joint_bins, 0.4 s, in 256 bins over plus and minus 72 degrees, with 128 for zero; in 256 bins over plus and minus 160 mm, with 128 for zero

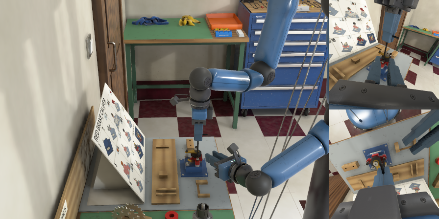R joints -35 8 100 0 -108 -138, 407 17 163, 0 0 -100, 11 99 0, 4. L joints 22 -19 87 84 -79 68, 367 96 128, 48 -86 -17, -87 -49 0, 20. Torso joints 836. Base. Camera 556 1164 881, -2 -88 -47, -100 3 -1

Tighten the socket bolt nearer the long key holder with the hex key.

128 127 127 128 130 147 0 128 128 128 128 128 128 53 128 128 128 128
